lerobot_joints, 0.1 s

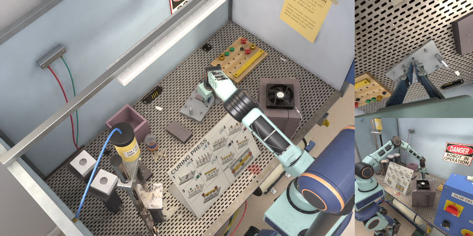R joints -6 60 -30 77 41 41 -28, 671 -132 77, 21 -3 -98, 16 99 0, 9. Torso joints 375. Base. Camera -102 620 1746, 42 -30 -86, -70 -71 -9
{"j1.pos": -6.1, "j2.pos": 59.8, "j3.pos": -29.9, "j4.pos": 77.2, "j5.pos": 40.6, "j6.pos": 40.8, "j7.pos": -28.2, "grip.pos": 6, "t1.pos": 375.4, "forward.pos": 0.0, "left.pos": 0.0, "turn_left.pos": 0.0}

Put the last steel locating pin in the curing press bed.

{"j1.pos": -6.2, "j2.pos": 59.8, "j3.pos": -29.8, "j4.pos": 77.7, "j5.pos": 40.7, "j6.pos": 40.1, "j7.pos": -28.4, "grip.pos": 0, "t1.pos": 375.4, "forward.pos": 0.1, "left.pos": -0.2, "turn_left.pos": 0.0}
